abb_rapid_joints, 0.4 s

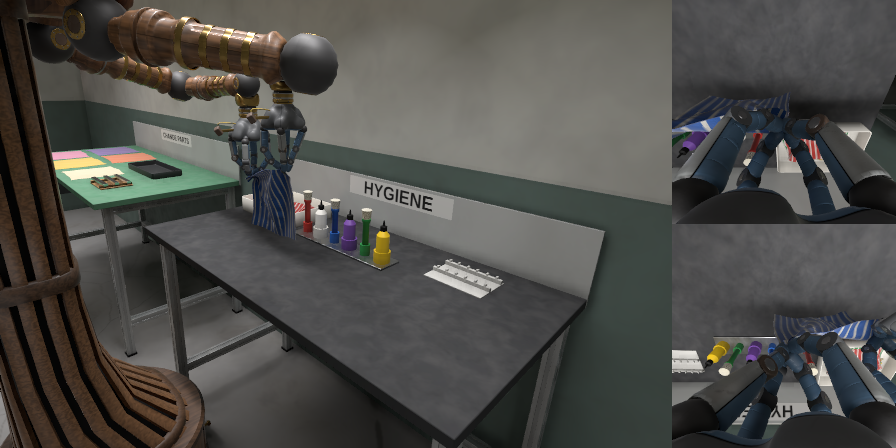R joints 63 82 -93 128 82 -92 20, 534 -258 284, 0 0 -100, 70 71 0, 0, tips 0 0 179, 16 4 174, 3 10 169, -8 9 183. L joints 19 74 -91 111 74 -94 47, 534 -73 231, 0 0 -100, -71 70 0, 0, tips 0 4 175, 12 -1 170, 0 -14 171, -14 -4 176. Torso joints 462. Base. Camera -202 -1241 529, 66 68 -33, 72 -69 2
T_ROB_R: MoveAbsJ [62.7,82.3,-93.0,128.3,81.8,-92.3,20.4], vmax, fine, tool0;
T_ROB_R: g_MoveTo 0.0;
T_ROB_R: Set_thumb [0.0,-0.1,179.2];
T_ROB_R: Set_index [16.1,4.4,174.4];
T_ROB_R: Set_middle [3.4,10.3,168.6];
T_ROB_R: Set_ring [-8.2,9.0,182.6];
T_ROB_L: MoveAbsJ [19.1,74.1,-91.5,111.2,74.3,-94.4,46.9], vmax, fine, tool0;
T_ROB_L: g_MoveTo 0.0;
T_ROB_L: Set_thumb [0.0,4.3,175.3];
T_ROB_L: Set_index [12.1,-0.9,169.6];
T_ROB_L: Set_middle [0.4,-13.8,170.7];
T_ROB_L: Set_ring [-14.2,-3.9,176.0];
Set_torso [461.7];
Set_base [0.0,0.0,0.0];

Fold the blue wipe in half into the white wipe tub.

T_ROB_R: MoveAbsJ [62.4,82.3,-92.9,128.2,81.8,-92.3,20.5], vmax, fine, tool0;
T_ROB_R: Set_thumb [0.0,32.3,156.3];
T_ROB_R: Set_index [-16.3,-0.4,150.7];
T_ROB_R: Set_middle [0.3,-8.3,155.0];
T_ROB_R: Set_ring [42.9,-0.2,141.5];
T_ROB_L: MoveAbsJ [19.3,74.1,-91.5,111.3,74.3,-94.4,46.8], vmax, fine, tool0;
T_ROB_L: Set_thumb [0.0,-18.7,157.3];
T_ROB_L: Set_index [-7.1,0.2,155.3];
T_ROB_L: Set_middle [0.1,8.7,154.7];
T_ROB_L: Set_ring [22.0,0.2,148.0];
Set_base [-0.1,-0.2,0.0];
